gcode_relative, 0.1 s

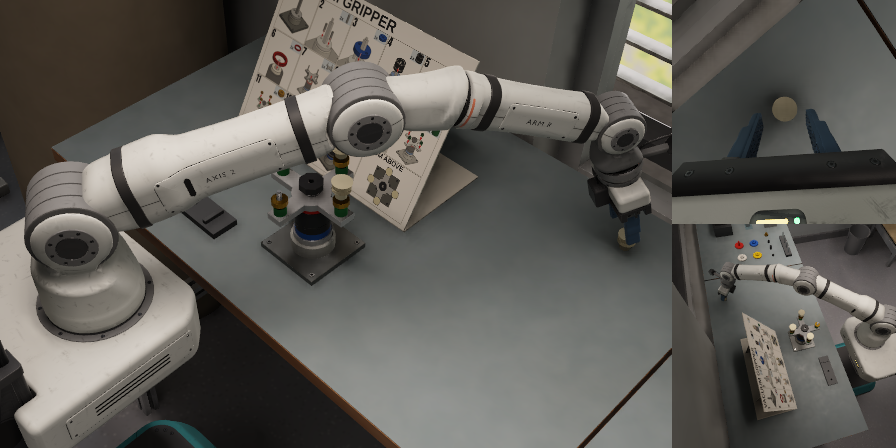R 733 -458 55, 25 -17 -95, -57 -82 0, 50. Base. Camera -301 -833 1068, 50 49 -71, 70 -72 0

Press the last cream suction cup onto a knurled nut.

G4 P0
